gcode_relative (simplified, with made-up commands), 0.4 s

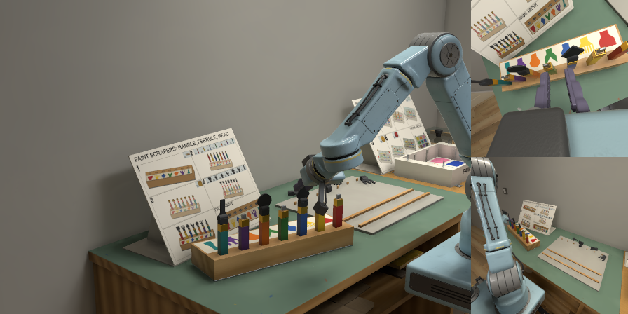R 385 392 1056, 75 -22 -63, -34 -94 -7, 22. Base. Camera -520 1579 1526, 66 -70 -26, -73 -69 0

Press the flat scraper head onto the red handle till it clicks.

G91 G1 X21.3 Y-102.5 Z19.2 A9.7 B7.3 C-8.4 S22.2
